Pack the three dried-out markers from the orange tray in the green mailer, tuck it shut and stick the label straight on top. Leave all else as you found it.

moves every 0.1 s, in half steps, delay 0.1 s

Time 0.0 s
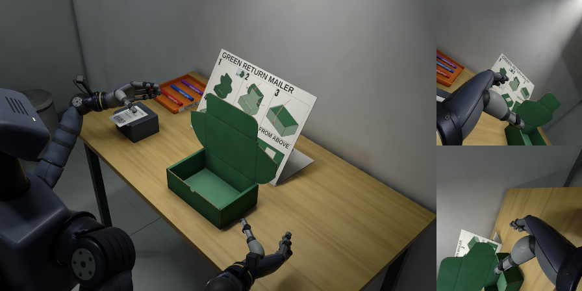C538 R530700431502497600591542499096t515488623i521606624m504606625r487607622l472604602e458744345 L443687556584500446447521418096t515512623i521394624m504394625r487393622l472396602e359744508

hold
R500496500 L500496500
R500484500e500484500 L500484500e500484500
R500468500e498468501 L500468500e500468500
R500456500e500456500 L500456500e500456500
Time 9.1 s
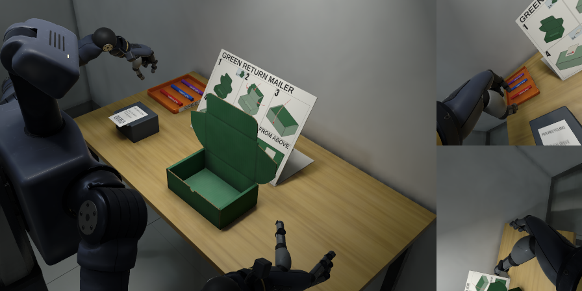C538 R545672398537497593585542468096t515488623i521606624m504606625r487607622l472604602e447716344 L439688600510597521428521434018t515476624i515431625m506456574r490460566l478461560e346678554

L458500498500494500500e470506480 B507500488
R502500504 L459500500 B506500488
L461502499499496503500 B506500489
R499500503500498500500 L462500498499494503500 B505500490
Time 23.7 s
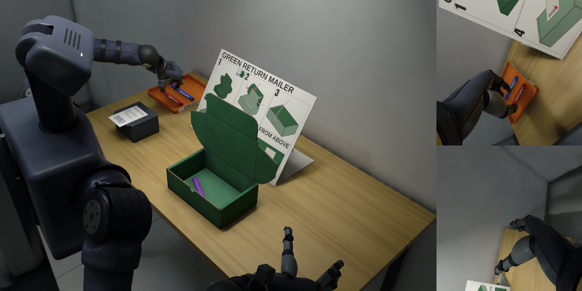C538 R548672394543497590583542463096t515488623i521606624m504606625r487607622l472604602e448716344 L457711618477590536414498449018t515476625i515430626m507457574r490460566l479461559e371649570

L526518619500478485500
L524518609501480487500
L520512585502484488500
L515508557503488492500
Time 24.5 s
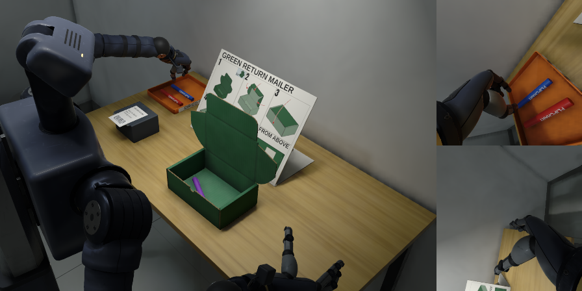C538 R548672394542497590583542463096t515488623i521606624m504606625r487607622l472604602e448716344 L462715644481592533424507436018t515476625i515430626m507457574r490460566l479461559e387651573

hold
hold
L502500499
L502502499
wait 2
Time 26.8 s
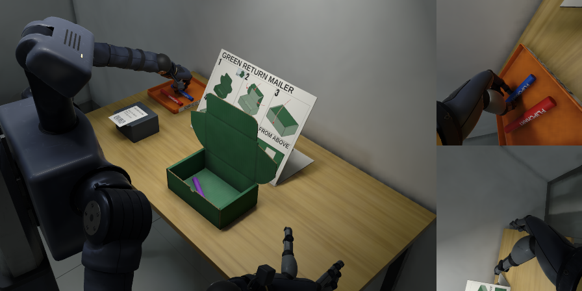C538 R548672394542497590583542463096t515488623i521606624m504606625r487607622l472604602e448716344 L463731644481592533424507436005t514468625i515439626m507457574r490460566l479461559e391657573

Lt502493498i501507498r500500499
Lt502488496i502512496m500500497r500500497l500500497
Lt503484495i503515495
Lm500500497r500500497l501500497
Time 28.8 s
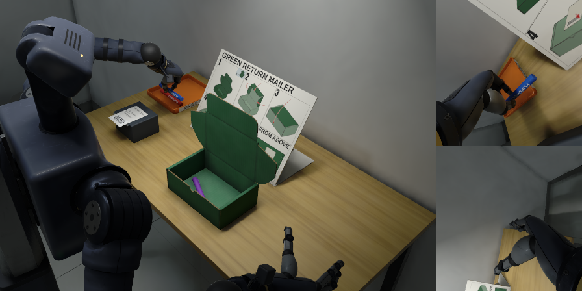C538 R548672394542497590583542463096t515488623i521606624m504606625r487607622l472604602e448716344 L455709606475594525423496437003t514466624i516441626m507455563r490457556l478458551e370649569

L477478375489502509500
L478480375489500509500
L483482375490502508500e514486503
L495484374492504508500e532480510
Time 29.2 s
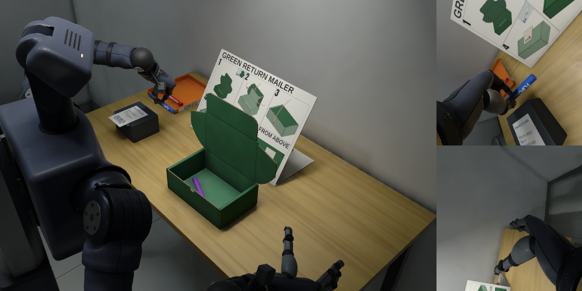C538 R548672394542497590583542463096t515488623i521606624m504606625r487607622l472604602e448716344 L450704579470594519422487438003t514466624i516441626m507455563r490457556l478458551e366649568

L508486373493506505500e554474515
L524492375494510502500
L538496378498514501500
L556502384502516499500
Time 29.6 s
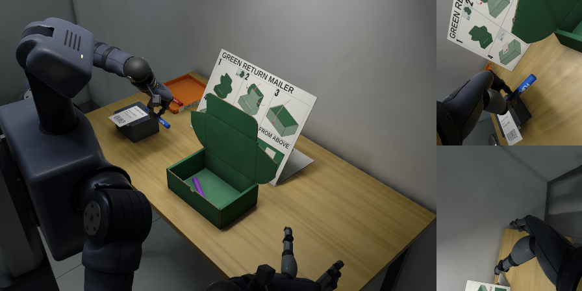C538 R548672394543497590583542463096t515488623i521606624m504606625r487607622l472604602e448716344 L452701553468593517420483443003t514466624i516441626m507455563r490457556l478458551e377644571

L567506390503518497500
L579510398504520494500e654482484
L587512406505520491500t501487496i502513495e651488468
L589514411507522491500t502485496i503515495e641496454
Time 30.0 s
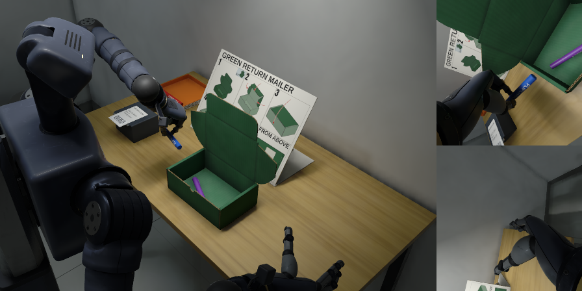C538 R548671394543497590583542463096t515488623i521606624m504606625r487607622l472604602e447715344 L468702527475594524411488455003t514466624i516441626m507455563r490457556l478458551e417638568

L590516413507522491500t502485495i503515494e627506447
L588514414507522491500e616508439
L584512420506520489500e598508438
L566510436507516491500e575506445
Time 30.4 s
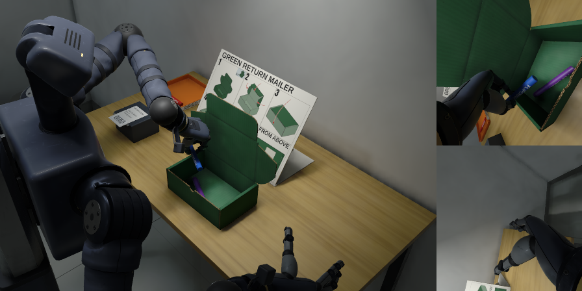C538 R548672394543497590583542463096t515488623i521606624m504606625r487607622l472604602e447716344 L486705511483593532406494468003t514466625i517441626m507455563r490457556l478458551e437639559

L547508457504512494500e546506464
L524504479
Lt502489497i501510497
Lt502493498i500507498
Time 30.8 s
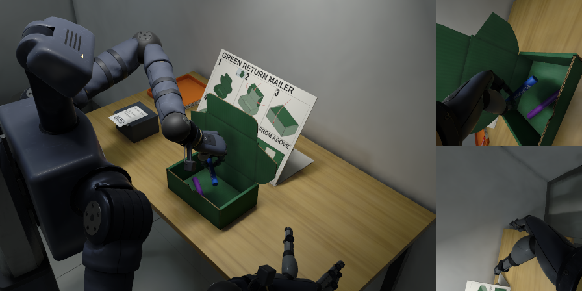C538 R548672394543497590583542463096t515488623i521606624m504606625r487607622l472604602e448716344 L497707500490593536403499476003t514466624i517441625m507455563r490457556l478458551e449640550

Lm500500501r500500501
L500500500m500500502l500500501
Lr500501501
hold
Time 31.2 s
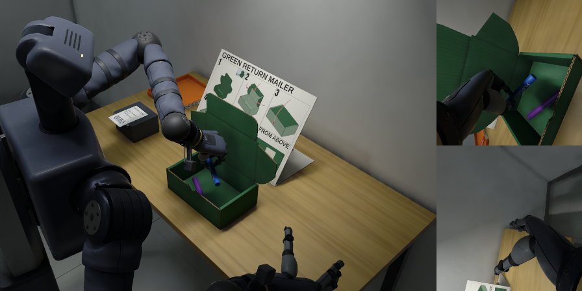C538 R548672394542497590583542463096t515488623i521606624m504606625r487607622l472604602e448716344 L497707500491593536403500476004t515467625i516441626m507455564r490457557l478458551e449640550

hold
hold
L498522501
L498546501
L501570502
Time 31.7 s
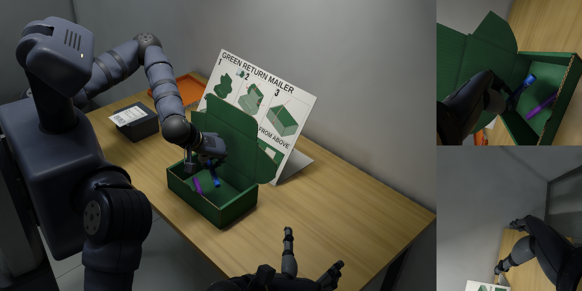C538 R548672394542497590583542463096t515488623i521606624m504606625r487607622l472604602e448716344 L496710500491593536403499476004t515467625i516441626m507455564r490458557l478458552e449642550

L501580502e512544493
L500572500
L499554498t501491497i502509497
L498542501t500492498i501508498
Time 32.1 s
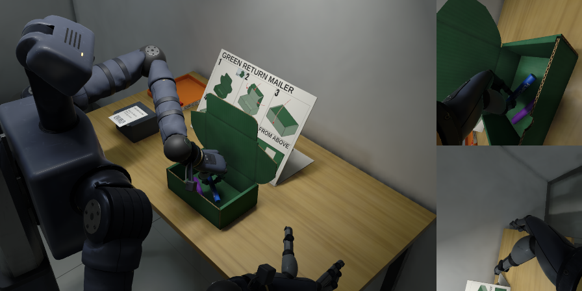C538 R548672394542497590583542463096t515488623i521606624m504606625r487607622l472604602e447715344 L497725501490593536403499476004t515467625i516441626m507455564r490458557l478458552e451650549

L498530501t501494499i501506499
L500518500t500498500i500502500
Lt501501500i500499500
Lt500502500i499498500
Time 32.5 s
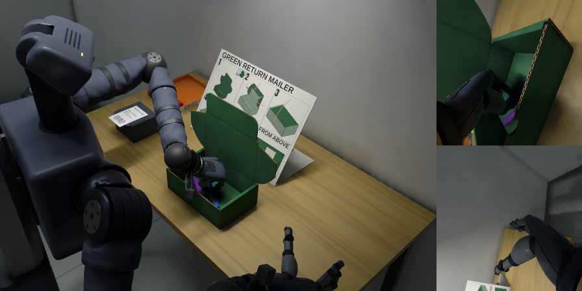C538 R548672394543497590583542463096t515488623i521606624m504606625r487607622l472604602e447715344 L497731501491593536403499476005t514467625i516440626m507455565r490458557l478458552e451655549

Lt500503499i499497499
Lt500504499i499496499
Lm500500502r500501504l500501501
Lt501502500m499501507l501503503
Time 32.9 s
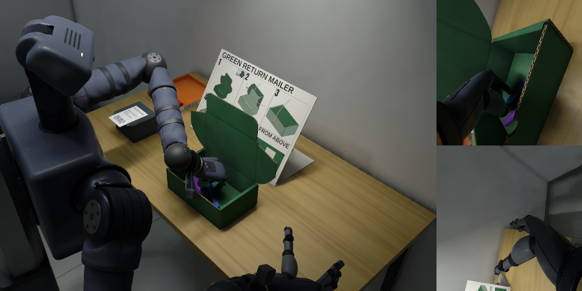C538 R548672394542497590583542463096t515488623i521606624m504606625r487607622l472604602e447715344 L497731501491593536403500476010t514471624i515436625m507455565r490458557l478458552e452655548

Li500499500l500501503
Lm499499504r500500502l500501502
Lm500500502r500500502l500500502
Lm500500502r500500502
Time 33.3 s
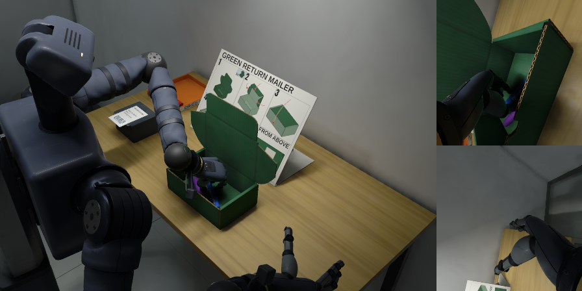C538 R548672394542497590583542463096t515488623i521606624m504606625r487607622l472604602e447715344 L497731501491593536403500476012t515472624i515434625m506456571r490459562l478461556e451655549

Lm500501503r500500502l501500502
L500496500t500501500i500499500m500500502r500500502
L500474500r500500502l501500502
Re502500499 L498444501l500500502e496460506
L495412504r500501501e486442512
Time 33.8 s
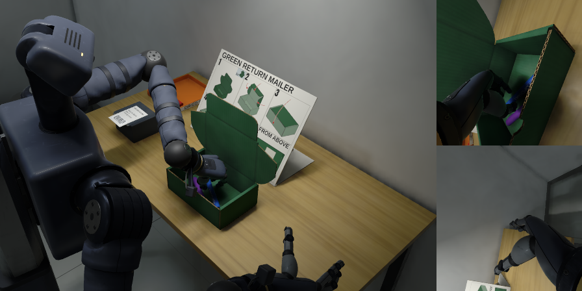C538 R548672394542497590583542463096t515488623i521606624m504606625r487607622l472604602e447715344 L497727501491593536403500476013t515473624i515433625m506457574r490459565l479461558e451654549

L487392510498498501500e473432520
L459402532490494506500e439440545
L432424556481490512500e399454570
L413446573475488517500
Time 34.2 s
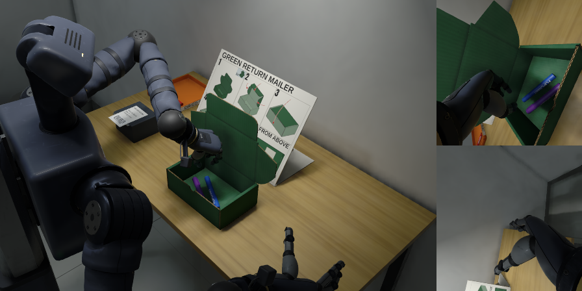C538 R549672394542497590583542463096t515488623i521606624m504606625r487607622l472604602e447715344 L491707505487594531404496473013t515473624i515433625m506456574r490460566l478461559e444641554

L407454578473486518500
L407460580473486518500
L408464581475486517500
L413470588478486515500e338510522
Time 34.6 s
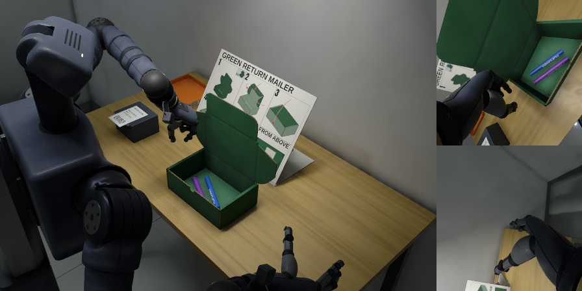C538 R548672394542497591583542463096t515488623i521606624m504606625r487607622l472604602e448716344 L471697521474596510408479467013t515473624i515433625m506456574r490460566l478461559e413638569

L421476598482486514500t500503500i500497500e348512504
L434486607488486512500
L446496615493486509500
L463506619500488504500
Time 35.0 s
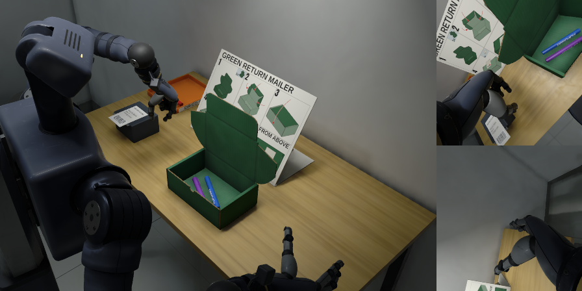C538 R548672394542497591583542463096t515488623i521606624m504606625r487607622l472604602e448716344 L453692545465594495415466460017t515476624i515431625m506456574r490460566l478461559e375644570

L477516622507490501500
L492526622514490498500
L502532620519492494500
L508534618521492493500
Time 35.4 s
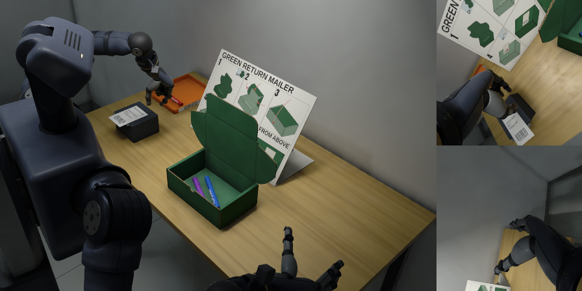C538 R548672394542497590583542463096t515488623i521606624m504606625r487607622l472604602e448716344 L450696568466594498418469452018t515476624i515430625m506456574r490460566l478461559e367647568

L510536619521492493500
L512538618523492493500e503502501
L512538618522494491500e512500504
L514536618522494491500
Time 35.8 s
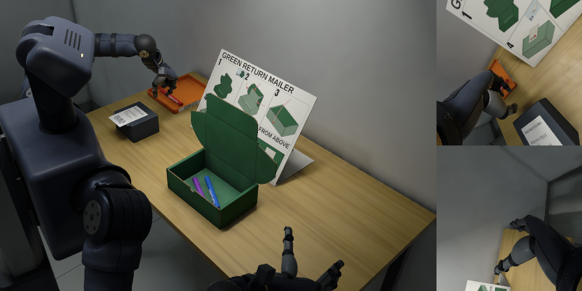C538 R548671394542497590583542463096t515488623i521606624m504606625r487607622l472604602e448716344 L452704594470595510419481444018t515476624i515430625m506456574r490460566l478461559e366649568

L512538618523492493500
L513536616523492493500
L515534609520494492500
L512528586517496493500
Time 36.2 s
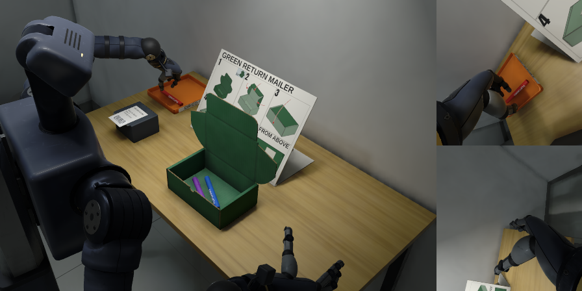C538 R548672394543497590583542463096t515488623i521606624m504606625r487607622l472604602e447716344 L454712620474594522422493438018t515476624i515430625m506456574r490460566l478461559e371651570

L510520561513498495500
L508510529
L503502507504500498500
L502498499
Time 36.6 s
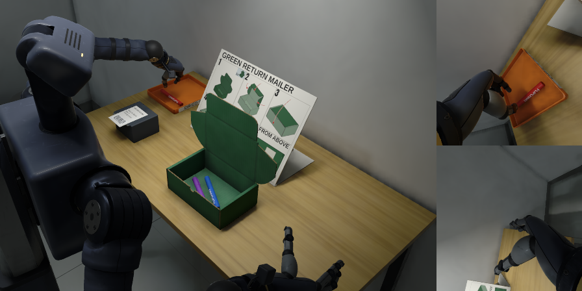C538 R548672394542497590583542463096t515488623i521606624m504606625r487607622l472604602e448716344 L455715631476593528423500436018t515476624i515430625m506456574r490460566l478461559e376652571

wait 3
L502500499
L502500499
hold
hold
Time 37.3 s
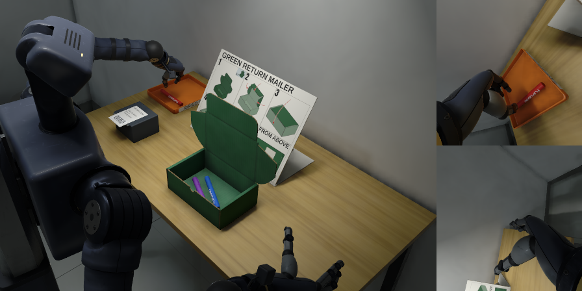C538 R548672394542497590583542463096t515488623i521606624m504606625r487607622l472604602e448716344 L456715631476593529423500436018t515476624i515430625m506456574r490460566l478461559e376652571

L500522500
L499546503
L498558505
L496558506e514508503
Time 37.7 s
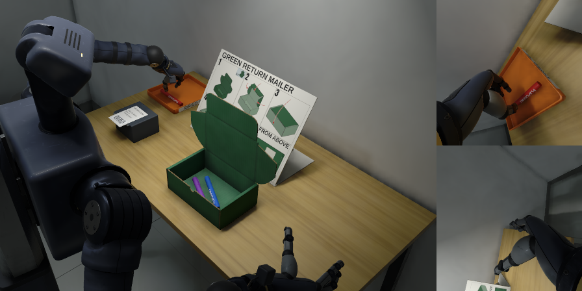C538 R548672394542497590583542463096t515488623i521606624m504606625r487607622l472604602e448716344 L456722631476593529423500436018t515476624i515430625m506456574r490460566l478461559e377654571

L496548502
L500532500
L499518498500498500500
hold
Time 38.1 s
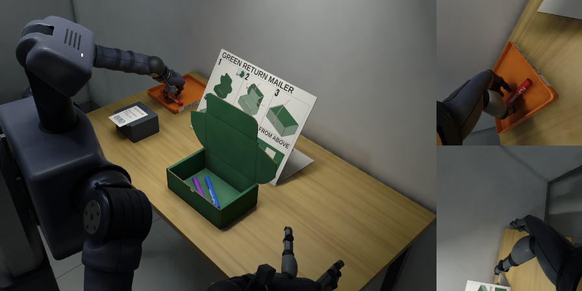C538 R548672394542497590583542463096t515488623i521606624m504606625r487607622l472604602e447716344 L455731632476593529423500436018t515476624i515430625m506456574r490460566l478461559e380656572

hold
Lt500496500i500504500
Lt500495500i500505500
Li500505500
Lt500496500i500505500
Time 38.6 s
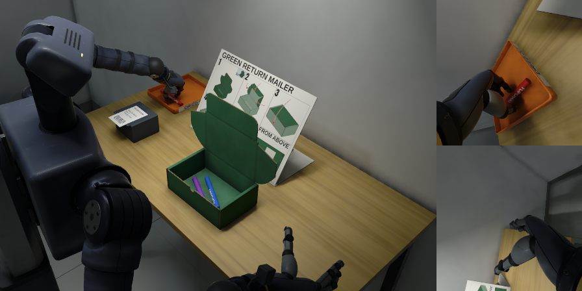C538 R548672394542497590583542463096t515488623i521606624m504606625r487607622l472604602e447716344 L455731632476593529424500436013t515473624i515433626m506456574r490460566l478461559e380656572

Lt500497500i500505500
Lt500497500i500506500
Lt500497500i501506500
Lt500496500i501506500
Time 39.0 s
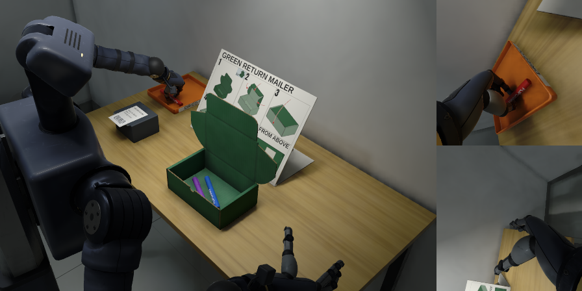C538 R548672394542497590583542463096t515488623i521606624m504606625r487607622l472604602e447716344 L455731632476593529424500436006t515469624i515439626m506456574r490460566l478461559e380656572

Lt500498500i500504499
Lt501493498i501509497m500500498r500500498l501500499
Lt501487495i502514494m500500497r500500497l501500497
Lt501486495m500500497r500500497
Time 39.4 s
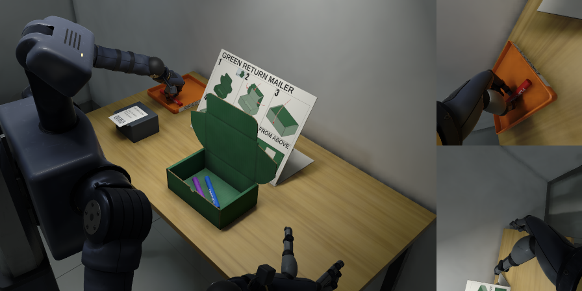C538 R548672394542497590583542463096t515488623i521606624m504606625r487607622l472604602e447716344 L455731632476593529424500436005t515469625i516442626m506456574r490460565l479461559e380656572

Lt501484495i502514495m500500497r500500497l501500497
Lm500500497r500500497
L501500502t502485496m500500497r500500497l500500498
Li503515495m500500497r500500497l500500498
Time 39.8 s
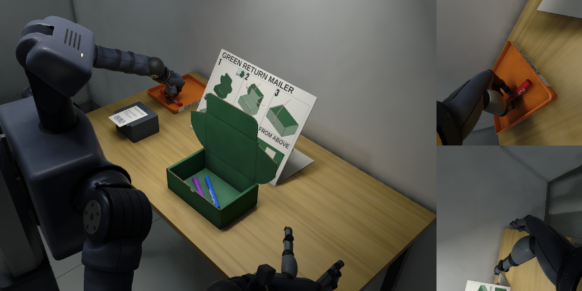C538 R548672394542497590583542463096t515488623i521606624m504606625r487607622l472604602e447716344 L455731632476593529424500436003t515467624i516442626m506456570r490460561l479461555e380656572

hold
Lm500500497r500499498l500499498
hold
L499486498m500500497r500499498
